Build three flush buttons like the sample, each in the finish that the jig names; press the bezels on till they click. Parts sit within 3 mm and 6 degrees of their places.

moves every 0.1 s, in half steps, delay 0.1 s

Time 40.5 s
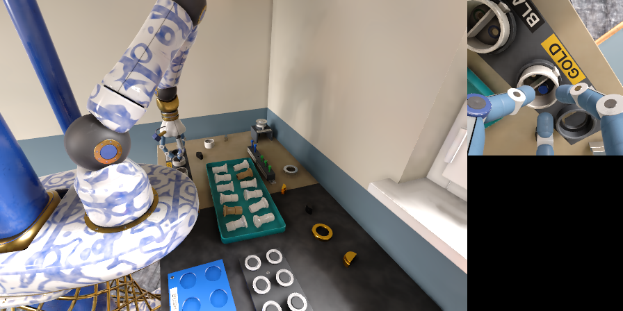C532 R444615444500600499440501580027t500479646i519511647m481511646e475493396

R554454535500506500500t500484500i515509500m485508500
R578468554500510500500e536518486
R594484566500512500500
R602502570500512500500
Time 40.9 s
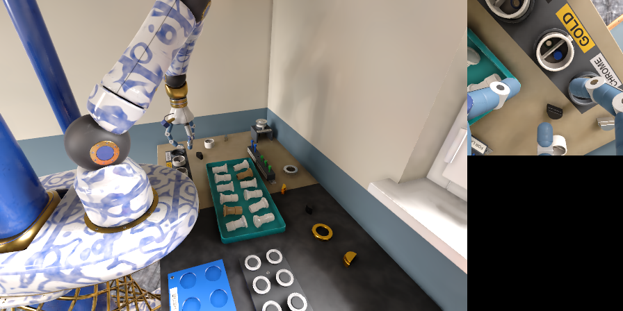C532 R455606451500600499443500582061t500461646i533519647m467519646e479493391

R598514568503512499500
R586536560503510499500
R572558549503508499500
R547566532
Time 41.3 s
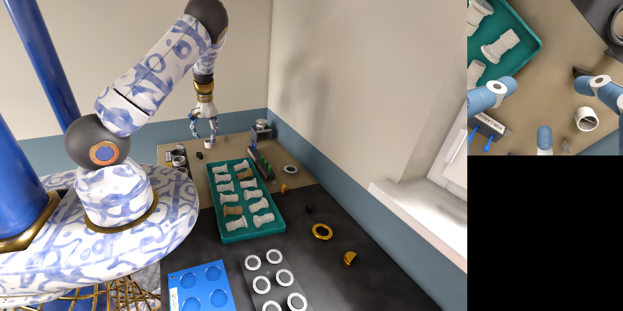C532 R476609465499600499451500587066t500459646i536521647m464520646e487504396

R522560515501502498500
R506538505
R499518502
hold
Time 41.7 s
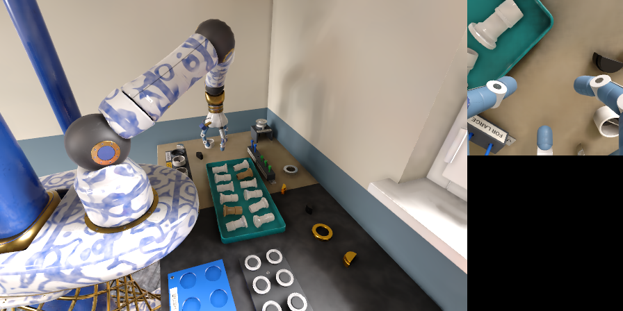C532 R482621470499600499453500588066t500459646i536521647m464520646e490514401

hold
hold
B499502500
B498507500
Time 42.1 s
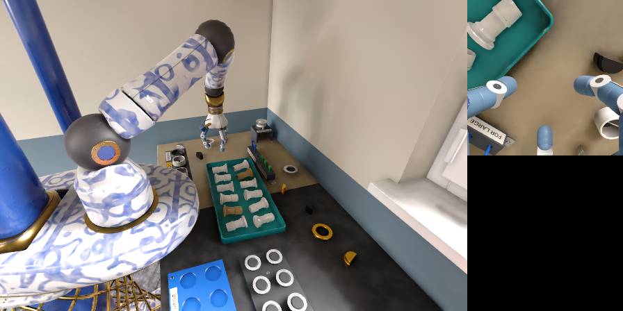C532 R482622470500600499453500588066t500459646i536521647m464520646e490514401

B496515500
B494522500
B492528500
B490532500
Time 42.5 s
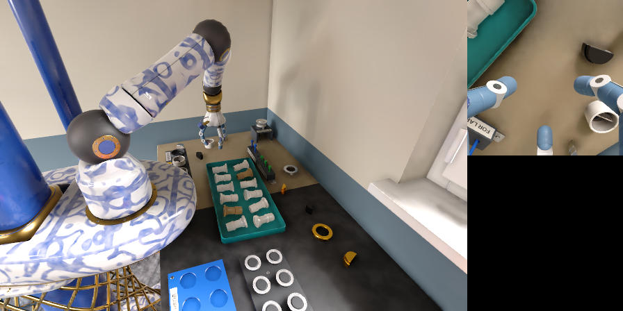C532 R479622477500600500453500588066t500459646i536521647m464520646e487514407

B490535500
B490535500
B490534500
B491531500
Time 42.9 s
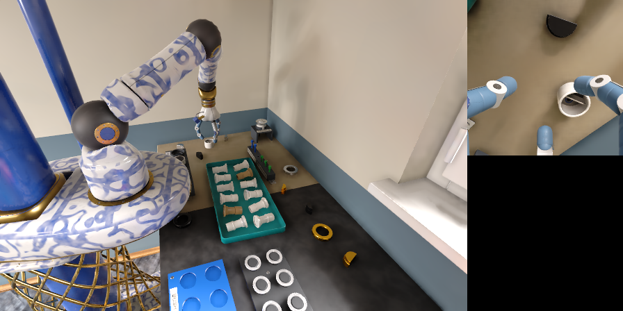C532 R473622491500600499453500588066t500459646i536521647m464520646e481514421

B492527500
B494521500
B496513500
B498506500
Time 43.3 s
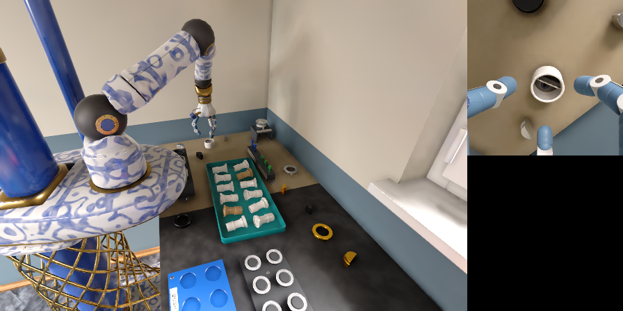C532 R468622502500600499453500588066t500459646i536521647m464520646e476514433

hold
hold
hold
hold
R503514504
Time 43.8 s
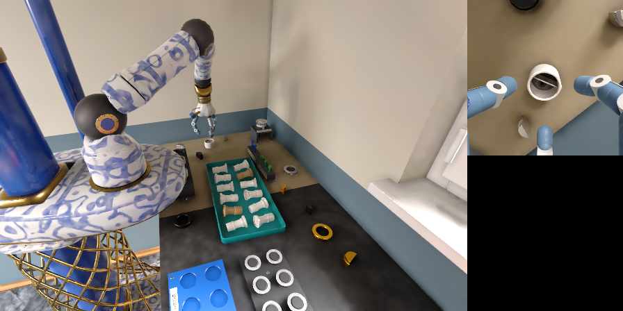C532 R468622502500600500453500588066t500459646i536521647m464520646e475514434

R505530504501502498500
R505540504
R504542502
R500538500
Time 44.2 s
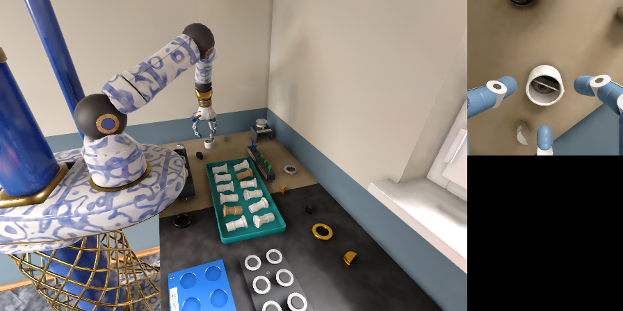C532 R469628503500600500453501588066t500459646i536521647m464520646e475517436

R500530500
R500520500
R500510500
hold
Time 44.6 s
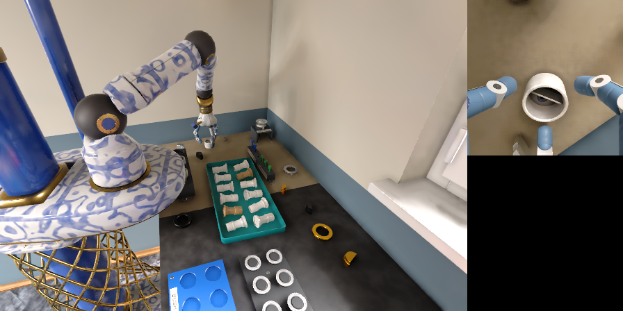C532 R469635503501600500453501588066t500459646i536521647m464520646e476522438

R500500500
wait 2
Rt500504500i496497500m504498500
hold
Rt500504500i496497500
Rt500504500i495498500m504498500
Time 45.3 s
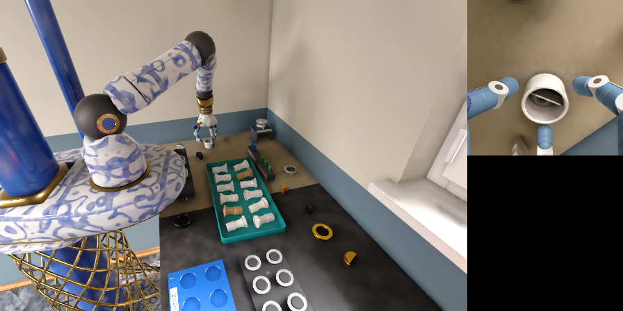C532 R469635503501600500453500588061t500462646i533519647m466519646e476522439

Rt500504500i495498500m504498500
Rt500504500i495498500
Rt500504500i496497500m504498500
Rt500504500i496497500
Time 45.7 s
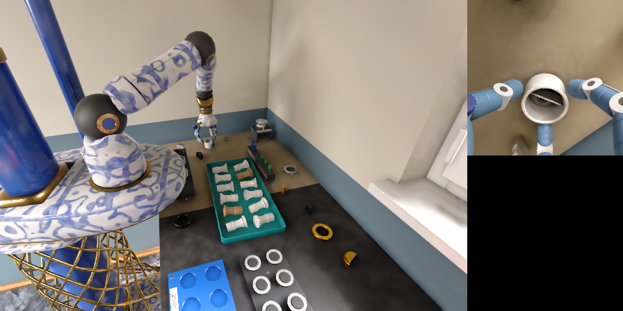C532 R469635503501600500453500588051t500467646i528517647m470517646e476522439

Rt500504500i496497500m504498500
Rt500499500i499500500
Rt500503499i495497498m504498499
Rt500510497i487492495m512493496
Rt500516494i480488490m519489491
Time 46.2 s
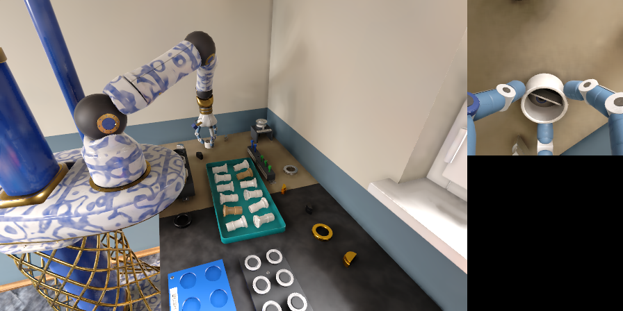C532 R469635503501600500453500588046t500469646i526515647m473516646e476522439

Rt500516494i480488490m520489491
R500490500
R500474500m518489492
R500450500
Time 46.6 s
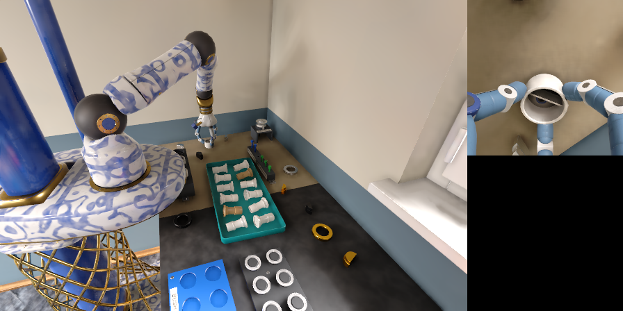C532 R469634503501600500453500588042t500470646i524514646m474515646e476521438

R501426498
R495404491500496500500
R487390480500486500500e495438455
R473400460500466500500
